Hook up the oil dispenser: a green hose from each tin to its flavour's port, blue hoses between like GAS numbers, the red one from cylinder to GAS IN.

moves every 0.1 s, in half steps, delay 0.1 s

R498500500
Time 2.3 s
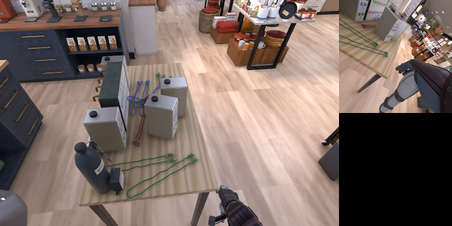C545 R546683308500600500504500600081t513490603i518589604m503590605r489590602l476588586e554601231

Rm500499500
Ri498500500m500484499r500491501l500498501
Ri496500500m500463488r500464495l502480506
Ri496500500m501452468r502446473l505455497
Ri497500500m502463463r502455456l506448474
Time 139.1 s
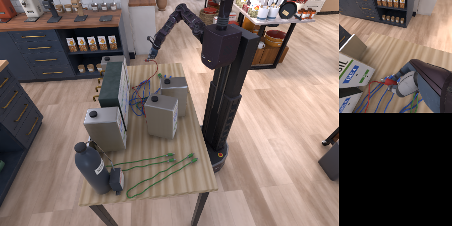C545 R456687581454568443484557581003t514528604i513550605m506538553r491536547l482535543e523613626

hold
Rt503531485
hold
hold
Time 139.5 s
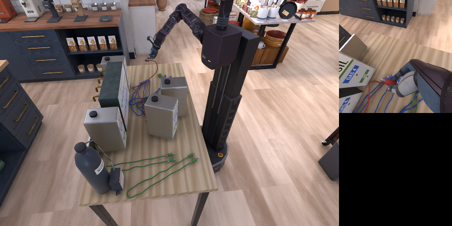C545 R456687581454568443484557581003t514528604i513550605m506538553r491536547l482535543e523613626

hold
hold
hold
R502498498
R502490498500498500500
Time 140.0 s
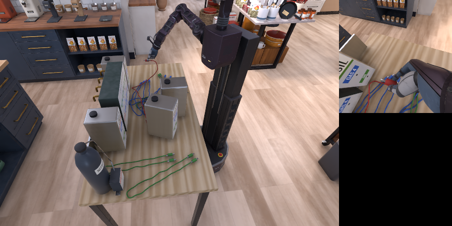C545 R456687581454568443484557581003t513528604i513550605m506538553r491536547l482535543e523613626

R500480498498496500500
R500468498496490499500
R500458498493484495500
R500446500489478494500
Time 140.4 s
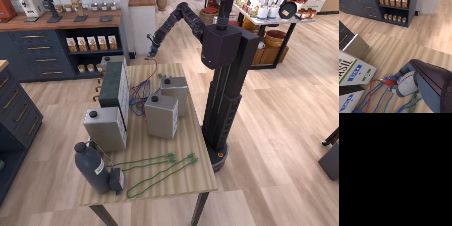C545 R456683581457567440481559579003t513528604i513550605m506538553r491536547l482535543e525611627

R502438502486470492500
R511434502482462491500t503530486
R519432504480456490500
R531440504477450486500
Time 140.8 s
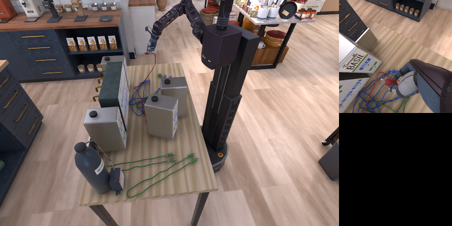C545 R458670581476562425469568566003t512528604i513550605m506538553r491536547l482535543e531604627

R542450504477444484500
R554462504478442482500
R564474504480444479500e510526508
R566488504482450479500
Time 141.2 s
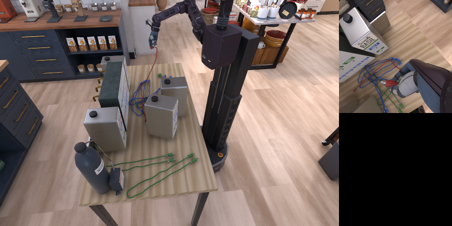C545 R468660582513550414457580541003t508528604i513549605m506538553r491536547l482535543e537604628

R564496504486456480500t509530486
R558502503491464483500e498498498
R547504501493470487500e495490497
R535502499496478489500e491488496
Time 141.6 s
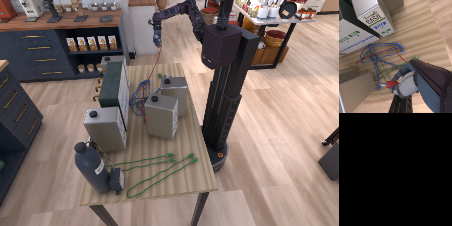C545 R481659584542539418458588521002t506529604i513549605m506538553r491536547l482535543e538606629

R522500500497486493500t512530486e491488496
R512500500499492496500
hold
hold
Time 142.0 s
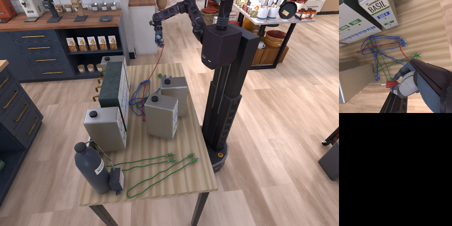C545 R485659584551535421460590515003t507528604i514549605m506538553r491536547l482535543e537604629

hold
Rt512531486i506471484
hold
hold
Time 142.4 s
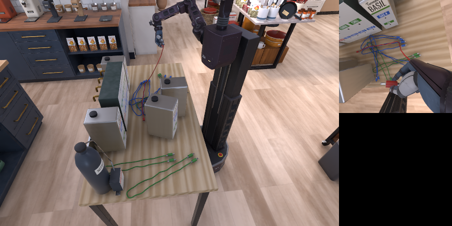C545 R485659584551535421460590515003t508528604i514549605m506538553r491536547l482535543e537604629

B505505506
B513513515
B522523525
B529532535
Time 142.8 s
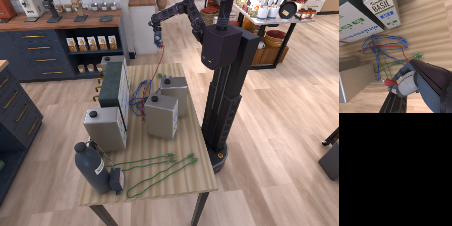C545 R483659578553535423459590513003t513528605i513549605m506538553r491536547l482535543e534604624

B535539542
Rt503531484 B539545548
B541548551
B542547551
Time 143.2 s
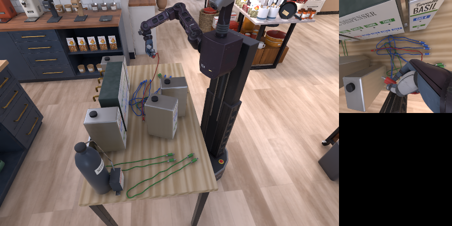C545 R471659540563535431458590508003t517528605i513549605m506538553r491536547l482535543e518604597

Rt500530485 B541545550
B537542546
B531536538
B525528530
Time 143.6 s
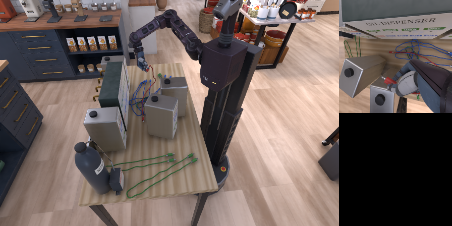C545 R464659499572535440458591503003t516528605i513550606m506538553r491536547l482535543e502604561

B517518521
Rt500530486i507469483 B508508510
hold
hold
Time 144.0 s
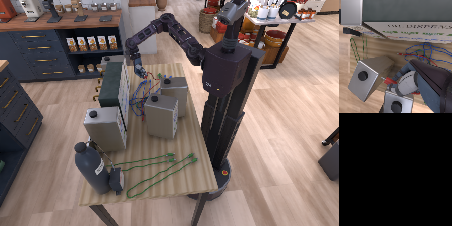C545 R463659484575536444457590501003t515528605i513550606m506538553r491536547l482535543e497604544

Rt500530485
hold
hold
hold
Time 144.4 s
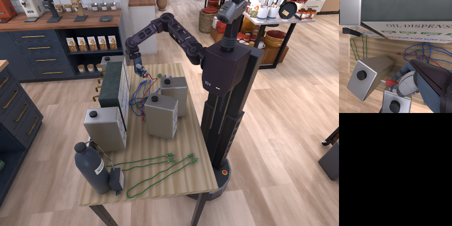C545 R463659485575535444457590500003t510529604i513550606m506538553r491536547l482535543e497604544

hold
Rt509529486
R502500498
Rt512529486
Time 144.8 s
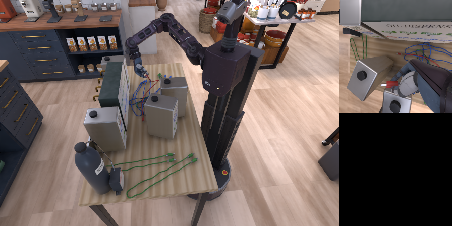C545 R463659485575535444457590500002t505529604i513549605m506538553r491536547l482535543e497604544

hold
hold
Rt512530485i506471483
hold
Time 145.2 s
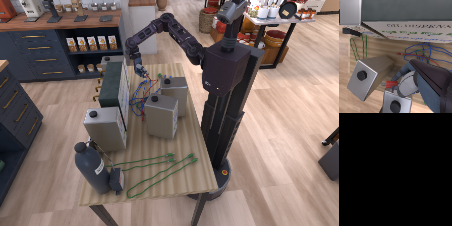C545 R463659485575535444457590500002t507528604i513549605m506538553r491536547l482535543e497604544

hold
hold
hold
Rt512531485
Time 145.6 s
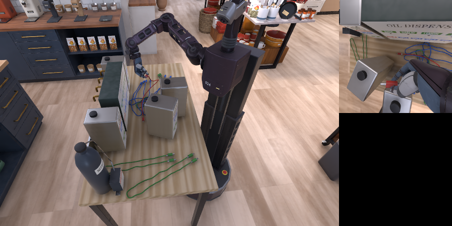C545 R463659485575535444457590500003t508528604i514549605m506538553r491536547l482535543e497604544

hold
hold
hold
hold
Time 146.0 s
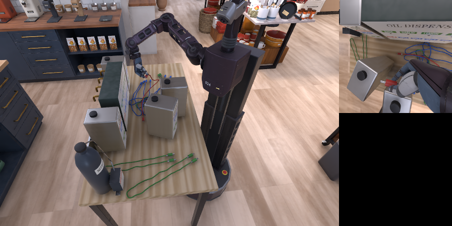C545 R463659485575535444457590500003t512527605i514549605m506538553r491536547l482535543e497604544

hold
hold
R502502498500506500500
R501506496500512498500
